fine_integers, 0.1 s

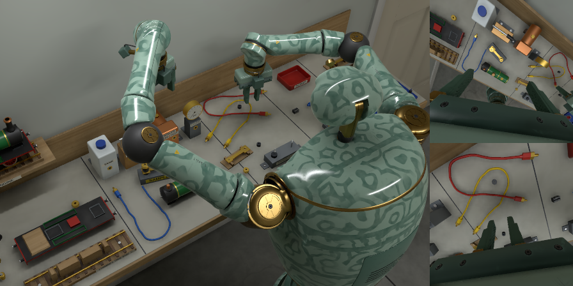R 537 -69 117, -1 0 -100, -17 -99 0, 26. L 505 284 317, 0 0 -100, 35 -94 0, 110. Base. Camera -502 758 1380, 55 -37 -75, -53 -85 2
53749,-6907,11669,31271,-2645,-188,2565,50534,28353,31742,-30894,-5661,-13,11000,0,0,0

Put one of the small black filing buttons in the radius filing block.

58682,-7647,9610,31204,-2914,-81,2565,50532,28368,31733,-30899,-5662,1,11000,7,-6,-4
